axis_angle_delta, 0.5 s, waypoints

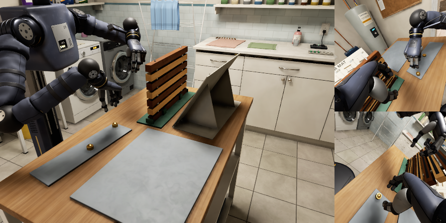R 392 -187 115, 0 1 -100, 23 97 1, 38, tips 15 20 124, 23 73 126, 6 74 125, -10 40 66, -22 39 59. L 442 -10 227, -11 -24 -97, -65 75 -11, 41, tips 15 -19 124, 24 -75 125, 6 -75 125, -10 -40 66, -22 -39 59. Base. Camera 788 -1030 550, -16 87 -46, 99 17 -1

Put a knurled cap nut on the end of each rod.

right position: -2.8 -13.4 -3.2; rotation: -0.07 -0.02 1.00 9.8; gripper: 3.8; thumb: 0.0 0.0 0.0; index: 0.0 0.1 0.0; middle: 0.0 0.0 0.0; ring: 0.0 0.1 -0.1; little: 0.0 0.0 0.0
left position: -3.7 -12.8 -13.2; rotation: 0.61 -0.17 0.78 19.7; gripper: 3.8; thumb: 0.0 -0.2 0.0; index: 0.0 0.2 0.0; middle: 0.0 0.1 0.0; ring: 0.0 0.0 -0.1; little: 0.0 0.0 0.0
base: 0.0 0.0 0.0
